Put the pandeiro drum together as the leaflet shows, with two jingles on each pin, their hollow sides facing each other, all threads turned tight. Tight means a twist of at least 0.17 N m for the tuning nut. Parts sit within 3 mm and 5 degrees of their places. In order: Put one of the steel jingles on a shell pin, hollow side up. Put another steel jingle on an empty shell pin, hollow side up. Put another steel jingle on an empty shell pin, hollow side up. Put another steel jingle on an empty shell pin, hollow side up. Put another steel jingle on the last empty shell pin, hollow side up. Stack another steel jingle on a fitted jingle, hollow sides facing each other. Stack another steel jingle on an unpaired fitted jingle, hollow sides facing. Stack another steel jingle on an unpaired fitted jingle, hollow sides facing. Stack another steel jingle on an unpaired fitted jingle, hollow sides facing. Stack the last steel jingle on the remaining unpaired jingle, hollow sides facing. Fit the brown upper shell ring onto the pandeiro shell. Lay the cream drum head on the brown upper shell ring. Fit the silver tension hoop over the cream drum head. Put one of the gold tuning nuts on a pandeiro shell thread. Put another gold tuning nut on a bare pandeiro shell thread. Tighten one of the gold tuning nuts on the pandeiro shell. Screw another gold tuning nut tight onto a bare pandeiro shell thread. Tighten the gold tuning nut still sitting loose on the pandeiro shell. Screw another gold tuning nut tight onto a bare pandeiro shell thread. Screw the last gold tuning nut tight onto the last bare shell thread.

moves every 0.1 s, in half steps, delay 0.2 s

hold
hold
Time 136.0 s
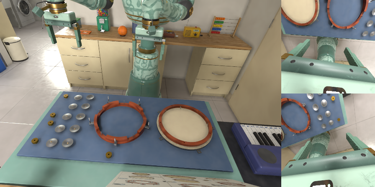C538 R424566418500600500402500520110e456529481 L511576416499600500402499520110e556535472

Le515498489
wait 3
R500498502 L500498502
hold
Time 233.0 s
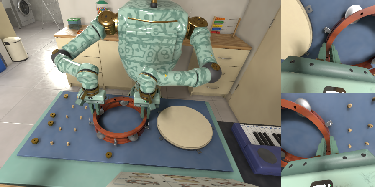C538 R454636383501600500400501504013e404591435 L512636381500600500400500505013e582584401

R498512500 L500514500
R498508502
hold
hold
hold
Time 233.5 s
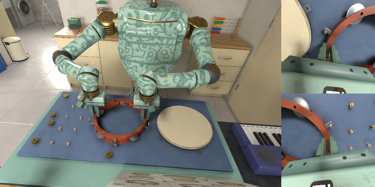C538 R454639383500600500400500504013e404592436 L512639381500600499400500505013e582586402

R500500502500500500515 L502500500500500500515
hold
hold
R500498500
R500484500 L500484502
R500460500 L500458502
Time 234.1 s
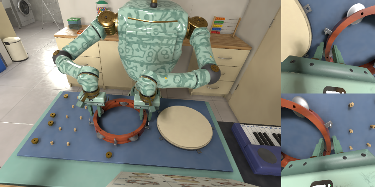C538 R454639383500600500400500504028e404593436 L513639381500600500400500505028e582586402

R520446498500486500504e508480477 L522446504500510500504
R557452491500458500500 L564452507500528500500e562482501
R592470484500434500509 L602472509502544500509e595498514
R610486479500422502500 L622488510502552500500e610508527
R614496479500418500514 L626498511502554498505e613512538
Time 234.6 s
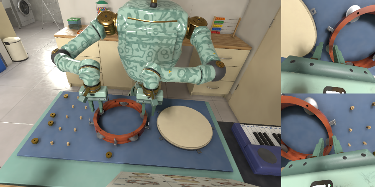C538 R458631382501600500400501492028e406589431 L518630381500600499401500514032e588581401

R614498478500416500500 L627500513500556498500e610512547
R616498478500416500506 L629500513500558498505e608510557
R616498478498418500500 L629500513502558498500e601506565
R616500480498418500505e605500467 L629500513502556498506e594504572
R616500480498416498500e610498475 L629500513502556498500e590500578
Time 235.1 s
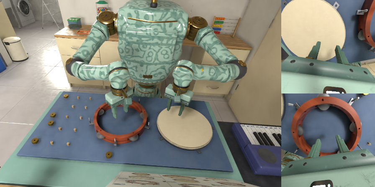C538 R487629376500600501432501427048e430593416 L550629384499600499419500558047e617584411

R614498477498416498505e616502486 L627500513500556498504
R610500479498420498500e621504496 L623500512500556498500
R596500482498430500500e608500503 L609500511500548498503
R573500488496446500500 L584500507500536498500
R543500492496468500500 L550498504500522498500
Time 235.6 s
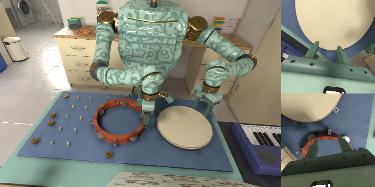C538 R517629371500600501500501400058e460593411 L582629386499600499457500590057e639583432

R516500495498486498500 L520498502
R502500498498498498503
R498500500 L500500502500500498500
hold
R500498502500500500500
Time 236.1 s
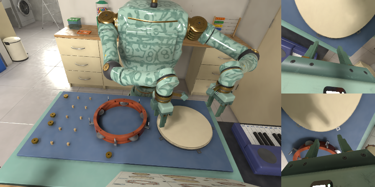C538 R528629369500600500527500404061e472593412 L594629387499600500474500597060e645581439

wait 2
R500500500 L500498500
hold
R500508500 L500510500
R502526502 L500528500
R502546502 L500546502
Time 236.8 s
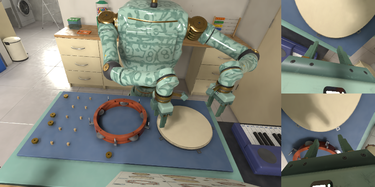C538 R528629369500600500526500404061e472593412 L594629387500600500474500597060e645580439

R502558502 L498558502
R502556502 L500556500
R500546500 L500546500
R500528500 L500528500500500500500
R500512502
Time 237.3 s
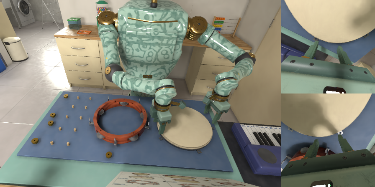C538 R528642369500600500526500404061e473598415 L594642387500600500474500597060e644586441

R502502502 L496500502
R506498502 L494498499
R510498503 L490500499
R512498505 L490500497
R510500505 L490498499
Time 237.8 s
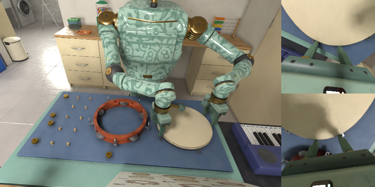C538 R529644369500600500526500404061e474599416 L593644387500600500474500597060e643588441

hold
hold
R512500505 L488498499
hold
L486498497
hold
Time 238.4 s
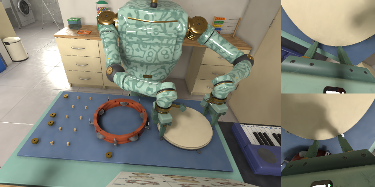C538 R529644369498600499526500404061e475598416 L593644387502600500474500597060e642588440

R514500505
hold
hold
R513474507 L488474499
R511448507 L484448499
R499426506 L474426500
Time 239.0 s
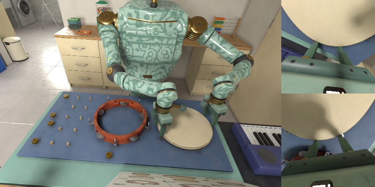C538 R529644369498600499526500404061e475598416 L593644387502600501474500597060e642588439

R483422509e466470477 L456422502
R449442510e430478478 L423444504
R419474511 L391474503499500506500
R403494512 L375492504
R401496514e389498505 L373496505
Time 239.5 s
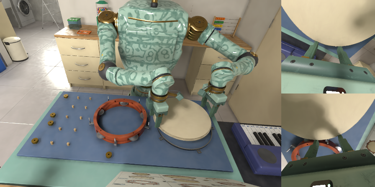C538 R520629369498600498526499404061e467593411 L584629387503600500474501597060e641582434

R400496516e393492511 L373496505
R400496516e402498520 L373496505
R401498514e411504529 L373494505
R401500514e417506533 L373496505
R402498514e423504538 L375494504
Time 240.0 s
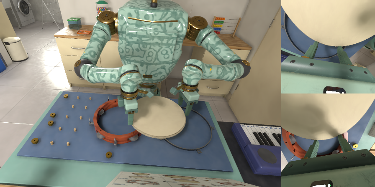C538 R491629370498600498526499404061e439593413 L555629389503600500474500597061e623585416

R402498514e428502542 L375496506
R404498514e434500545 L377494506
R406498514e440500543 L379494506
R427500512 L399494504
R453500510 L424496502
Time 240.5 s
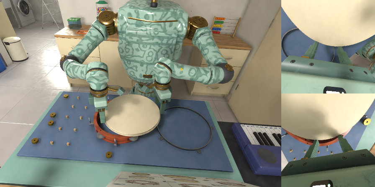C538 R462629372498600499526499403062e418593424 L526629390503600501474500597061e598586404

R483498509 L454494500e464510501
R505500508 L476494500
R515500507
hold
R517500507 L488496499
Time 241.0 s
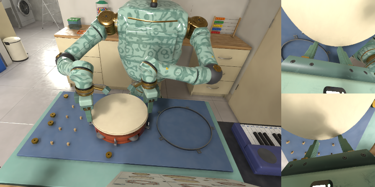C538 R451629373498600499526499403062e410593430 L515629391503600501475500597061e584586402

R519512508 L490506499
R522522506505498492500 L492516499500498504500
R520526506 L492518499
R518522505 L490514499
R517514507 L488506499
hold
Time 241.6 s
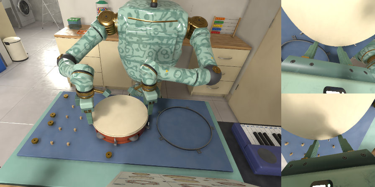C538 R451632373498600500526500403062e411595430 L515633391503600502475499597061e584588403

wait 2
L490496499
L490498499
R517504507 L490502499
R517510507 L490506499
R518514505 L490508499
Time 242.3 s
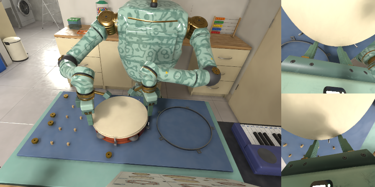C538 R451634373498600500526500403062e412596431 L515634391503600502475499597061e584589404

R518514505 L488508499
L488504499
hold
hold
R510500505 L498496502
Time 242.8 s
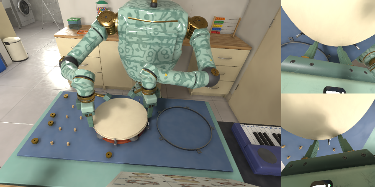C538 R451637373498600500526500403062e413598432 L515637391503600502475499597061e584591405

R502496502 L506492504
R500476502 L506472502498498504500
R506456501e493478489 L512452499498500502500
R540456505500506498500e508478477 L549456492498504502500e549478496
R578470509500510500500e525484466 L592478486500510502500e585496513
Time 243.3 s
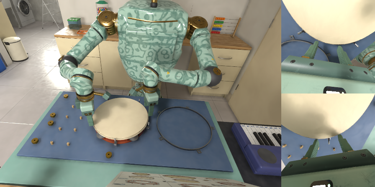C538 R451634373501600501526500404061e412597432 L516633391502600501474500597060e586590404

R606484509500512500500e544490458 L620494480500512500500e604504527
R616494510500514500500e556494455 L624498478500514500500e603504537
R615500512500514500500e564496455 L624500478500514498500e601504545
R615498512500514500500e570496458 L626500479502514498500e596502550
R615498512500514500500e574496460 L626500480502514498500e588500554
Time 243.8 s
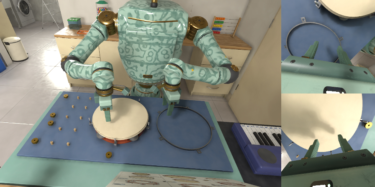C538 R474629375500600500517500401061e420593423 L541629386500600500483500599060e606588408

R615498512500514500500e579496464 L624500480500514500500
R613498512500514498500 L622500480500514500500
R613498512500512498500 L620498480500512498500
R611500511500512500500 L618498480500512498500
R603498511498512500500e590494485 L612500481500512498500
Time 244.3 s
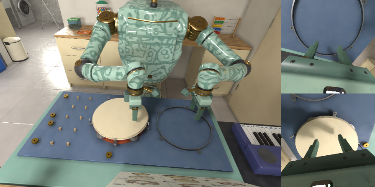C538 R503629378500600501504501400061e440592413 L573629381500600500496500600060e628588422

R584498509498510498500e575500494 L594500486500510500500
R558498505500506498500 L563498489500508500500
R528500502 L531498495
R508500501498502500500
hold
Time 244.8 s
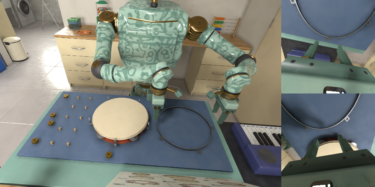C538 R525629380500600501496501400061e460590409 L596629376499600500505500600060e639585433

hold
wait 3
L498498502
hold
hold
hold
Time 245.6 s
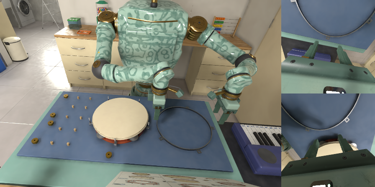C538 R525629379500600500495500400061e461590409 L596629376500600500505500600060e640585434

R502520500 L500520500
R504544500 L500544500
R504566502 L500564500e489542513
R502570502 L500570500
R502562502 L500562502
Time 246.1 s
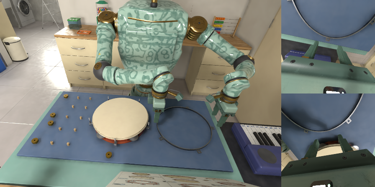C538 R526635379500600500495500400061e461592410 L596635376500600501505499600060e639587434

R500544500 L500546502
R500524500 L500524502
hold
R504498500 L496498502
R508498501 L492498501
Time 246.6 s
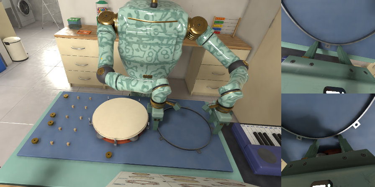C538 R526647379500600500495500400061e463600415 L596647376500600500505500600060e636595437

R512498501 L488500501
R512498501 L488500501
hold
hold
R512498503500500496500
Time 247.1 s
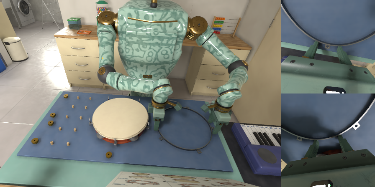C538 R527647379498600500495500400061e464600415 L596647376501600500504500600060e636595436

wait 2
R512472503 L486474503
R510444503 L486446503
R504420504500502496500e492464481 L480420502500502504500
R491414507 L468416501500504504500
R459434513500506496500 L432436496499508506500
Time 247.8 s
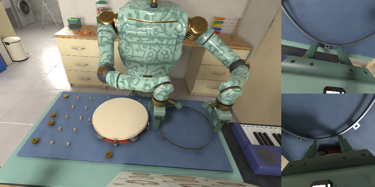C538 R527642379498600500496500400061e464597413 L596642376502600500504500600060e637592435

R424464520500512496500 L396468493501512506500
R400486524502514496500 L372488493501514506500
R396492523502514494500e392506521 L366494495501514506500e423518437
R400496526502514496500e397508532 L368496495499514506500e417518441
R400496526500514496500e400504538 L368496495499516506500e412514443
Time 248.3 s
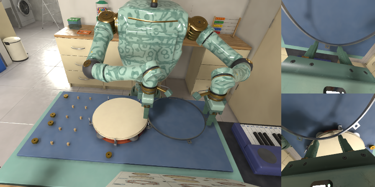C538 R511630382498600499489499401061e447590410 L579630375502600500511500599060e630588424

R399496526500514496500e404500544 L368496495501516506500e408510448
R397496525502514496500e405498550 L364496497501514506500e400508453
R398496524502514496500e411496557 L366496497501514506500e397506459
R400498524500514496500e416496563 L366496497499514506500e392506467
R402498522500514496500e422494568 L368496497499514506500e390504475
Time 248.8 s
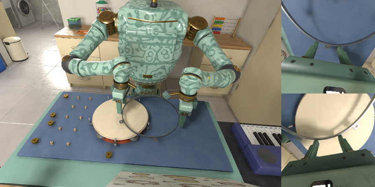C538 R482630388498600499477499403061e420591421 L549630372503600500523500597060e608590410

R404496522500512496500e430490568 L370496499499514506500e389502483
R422496520500510496500 L390496501501512506500e404500492
R449498514500508496500 L417496503501508506500
R477496506 L451496504
L473496506499502506500
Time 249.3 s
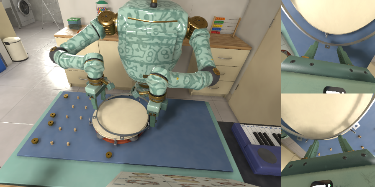C538 R455630393499600500466500406061e400588438 L520630370503600500534499594061e581590404

hold
hold
R510502501 L487498511
R508508501499498494500 L487502513500498504500
R508512501 L487508511
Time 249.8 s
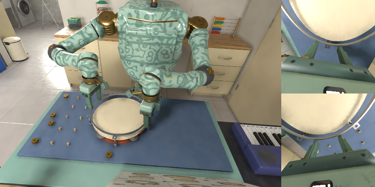C538 R451630394499600500464500407062e398587441 L515630369503600499536500593061e577589403

R510514501 L487512509
R512516501 L489516509502500504500
R514516501 L489516509
R512516501 L489516507
R512514501 L487514507
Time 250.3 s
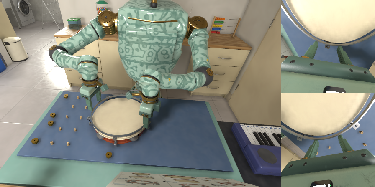C538 R451633394499600500465500406062e398589442 L515633370503600499535500594061e577591404

R512508499 L489508507
hold
hold
hold
R502498504 L496498506
